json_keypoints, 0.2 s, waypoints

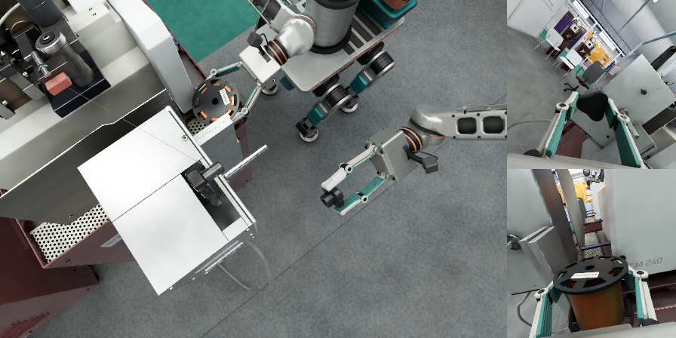R 550 127 831, 97 0 -25, 0 -100 0, 100. L 472 480 891, 100 0 0, 0 -83 56, 54. Camera 670 471 1578, -13 -20 -97, -80 60 -2
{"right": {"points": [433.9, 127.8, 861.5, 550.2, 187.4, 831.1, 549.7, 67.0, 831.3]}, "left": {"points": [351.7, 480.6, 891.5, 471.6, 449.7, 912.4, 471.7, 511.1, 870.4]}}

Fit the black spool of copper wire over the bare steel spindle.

{"right": {"points": [435.2, 127.5, 865.4, 551.6, 182.1, 835.1, 551.0, 71.6, 835.2]}, "left": {"points": [351.5, 480.5, 891.7, 471.5, 453.4, 910.0, 471.6, 507.2, 873.2]}}
